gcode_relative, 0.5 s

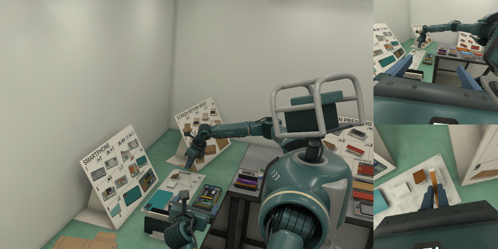R 559 -478 64, 34 -8 -94, -22 -97 0, 11. L 346 109 255, 5 -99 -10, -99 -4 -10, 110. Base. Camera 67 1150 936, 28 -89 -36, -94 -32 6

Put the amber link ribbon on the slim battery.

T1 G91 G1 X-38.1 Y37.9 Z7.7 A-0.2 B0.0 C-19.8 S8.9
